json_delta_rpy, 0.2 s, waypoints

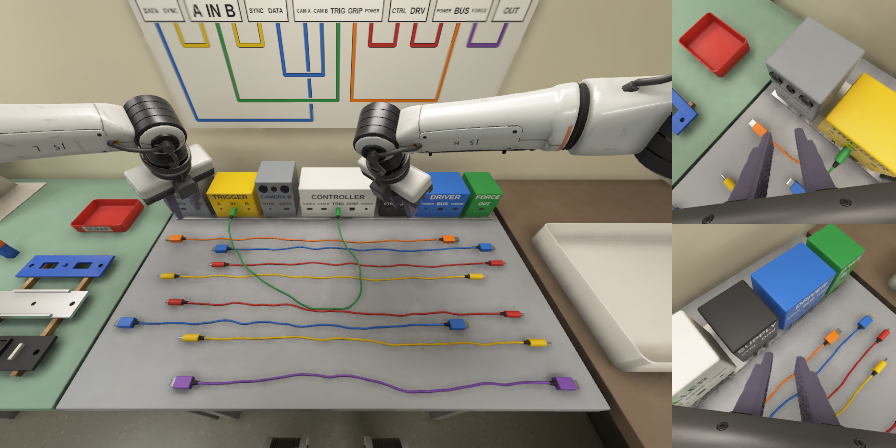R 558 -156 104, 33 -38 -87, -75 -66 0, 30. L 558 343 99, 27 35 -90, 75 -66 -2, 30. Base. Head 0 48. Camera 149 0 499, 67 0 -74, 0 -100 0

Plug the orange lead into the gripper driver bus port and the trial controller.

{"right": {"position": {"x": -4.0, "y": -27.2, "z": -5.6}, "rotation": {"roll": 0.1, "pitch": 0.0, "yaw": -9.0}}, "left": {"position": {"x": -4.3, "y": 13.1, "z": -6.8}, "rotation": {"roll": 0.5, "pitch": -0.8, "yaw": 9.5}}, "base": {"forward": -0.1, "left": 0.0, "turn_left": 0.0}, "head": {"pan": 0.1, "tilt": 0.0}}
